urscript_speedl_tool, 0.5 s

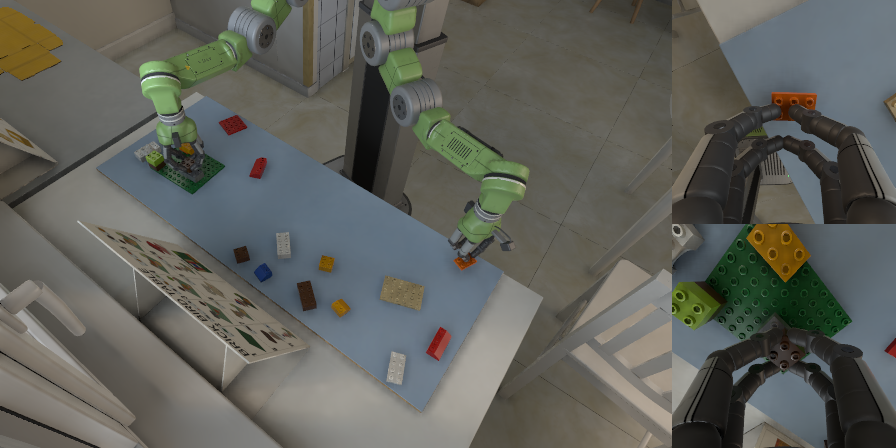R -346 854 801, 2 100 -1, 97 -1 23, 2, tips 20 -8 145, 18 11 145, -18 11 145, -18 -11 145. L 362 862 557, 0 100 0, -86 0 -50, 7, tips 18 12 146, 18 -11 146, -18 -6 144, -18 5 144. Base. Camera 919, 5 81 58, 100 -6 0

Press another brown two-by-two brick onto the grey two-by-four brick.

speedl(in_tool([0.000, -0.001, 0.012, 0.00, 0.00, 0.00]), a=5) # right
rq_move(255) # right
set_thumb([0.000, 0.000, 0.000]) # right
set_index([0.000, 0.000, -0.002]) # right
set_middle([0.000, 0.000, 0.000]) # right
set_ring([0.000, -0.002, 0.000]) # right
speedl(in_tool([0.000, 0.000, 0.000, 0.00, 0.00, 0.00]), a=5) # left
rq_move(255) # left
set_thumb([0.000, 0.000, 0.000]) # left
set_index([0.000, 0.000, 0.000]) # left
set_middle([0.000, 0.000, 0.000]) # left
set_ring([0.000, 0.000, 0.000]) # left
set_base([0.000, 0.000, 0.000])
